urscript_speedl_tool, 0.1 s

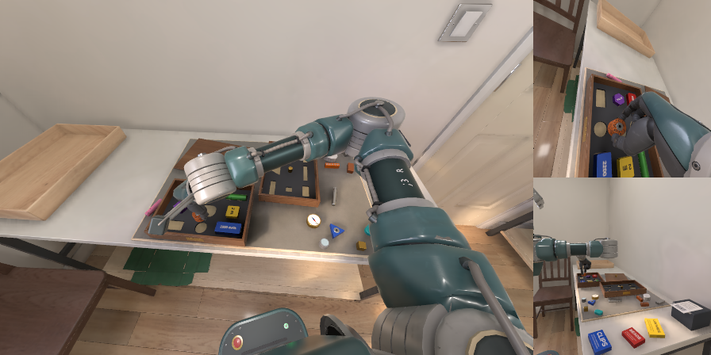R -186 426 245, 1 100 0, -82 1 57, 15, tips 15 25 124, 15 67 125, 6 45 63, -10 43 56, -22 42 51. Base. Head -14 49. Camera 512, 0 76 66, 100 0 0

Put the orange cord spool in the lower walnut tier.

speedl(in_tool([0.017, 0.011, 0.074, 0.00, 0.00, 0.00]), a=5)
rq_move(254)
set_thumb([0.000, 0.000, 0.000])
set_index([0.000, 0.000, 0.000])
set_middle([0.000, 0.000, 0.000])
set_ring([0.000, 0.000, 0.000])
set_little([0.000, 0.000, 0.000])
set_base([0.000, 0.000, 0.00])
set_head([0.00, 0.00])
